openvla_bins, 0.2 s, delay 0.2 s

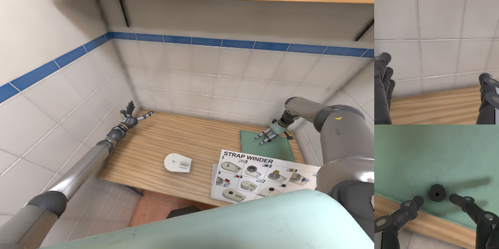R 575 91 859, 1 64 77, -95 23 -19, 38, tips 0 -29 145, 23 103 129, 0 27 146, -23 103 129. L -297 -100 808, 42 -72 55, 91 36 -22, 126, tips 0 76 145, 23 -74 147, 0 -74 147, -23 -74 147. Camera 767, 0 -63 -77

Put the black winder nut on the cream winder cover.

128 129 129 128 128 128 79 128 128 128 128 128 128 128 128 128 128 128 128 128 128 128 128 128 128 255 128 128 128 128 128 128 128 128 128 128 128 128
